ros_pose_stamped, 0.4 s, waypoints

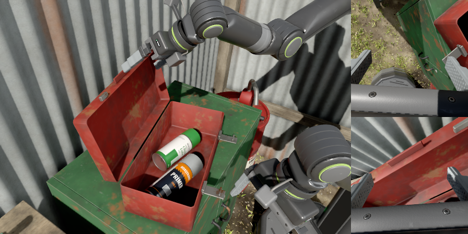R 799 -124 359, 62 -40 -67, -73 -60 -32, 110. L 634 240 198, 25 -13 -96, 25 -95 19, 110. Camera 857 474 670, -18 -76 -63, -98 22 2
right_pose: {position: {x: 0.7991, y: -0.1242, z: 0.3591}, orientation: {x: 0.798, y: -0.446, z: 0.405, w: 0.024}}
right_gripper: {position: 0.1100}
left_pose: {position: {x: 0.6342, y: 0.2400, z: 0.1978}, orientation: {x: 0.981, y: 0.136, z: 0.115, w: 0.081}}
left_gripper: {position: 0.1100}

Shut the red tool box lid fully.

right_pose: {position: {x: 0.8041, y: -0.1268, z: 0.3624}, orientation: {x: 0.815, y: -0.254, z: 0.504, w: 0.129}}
left_pose: {position: {x: 0.6343, y: 0.2399, z: 0.1978}, orientation: {x: 0.981, y: 0.136, z: 0.116, w: 0.081}}
